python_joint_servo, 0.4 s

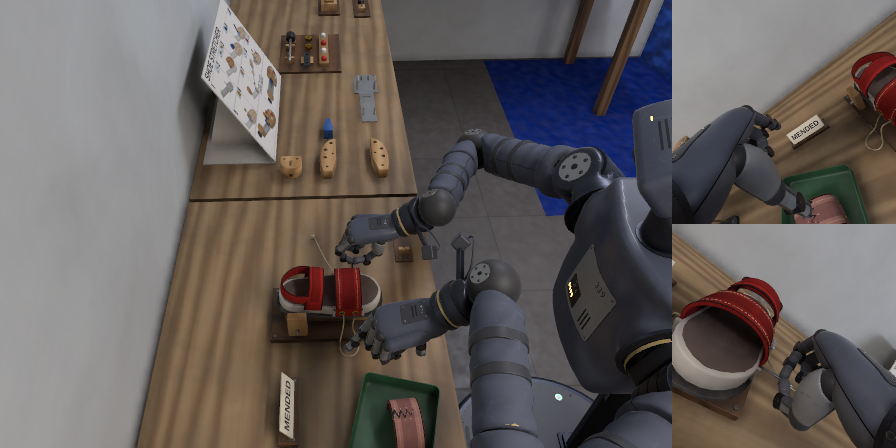R joints 45 55 -53 135 18 -78 64, 516 -191 64, 38 2 -93, 93 4 38, 0, tips 18 38 106, 20 51 108, 7 43 68, -10 41 60, -21 40 55. L joints 105 38 -83 132 63 -99 93, 460 94 193, 17 1 -98, -98 -5 -17, 71, tips 15 13 123, 15 -104 124, 6 -43 74, -10 -40 66, -22 -39 60. Torso joints 545. Base. Camera 525 586 986, 2 -69 -72, -100 -2 0
right.servo_j([0.781, 0.965, -0.919, 2.354, 0.311, -1.369, 1.124])
right.gripper.move(0.000)
right.move_thumb(0.018, 0.038, 0.106)
right.move_index(0.020, 0.051, 0.108)
right.move_middle(0.007, 0.043, 0.068)
right.move_ring(-0.010, 0.041, 0.060)
right.move_little(-0.021, 0.040, 0.055)
left.servo_j([1.833, 0.658, -1.448, 2.300, 1.091, -1.727, 1.624])
left.gripper.move(0.071)
left.move_thumb(0.015, 0.013, 0.123)
left.move_index(0.015, -0.104, 0.124)
left.move_middle(0.006, -0.043, 0.074)
left.move_ring(-0.010, -0.040, 0.066)
left.move_little(-0.022, -0.039, 0.060)
torso.move(0.545)
base.move(0.000, 0.000, 0.000)

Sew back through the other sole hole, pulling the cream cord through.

right.servo_j([0.740, 1.096, -0.868, 2.345, 0.372, -1.240, 1.115])
right.move_thumb(0.018, 0.042, 0.104)
right.move_index(0.020, 0.047, 0.105)
right.move_middle(0.007, 0.043, 0.069)
left.gripper.move(0.072)
left.move_index(0.015, -0.105, 0.124)
left.move_middle(0.006, -0.043, 0.075)
left.move_little(-0.021, -0.039, 0.060)
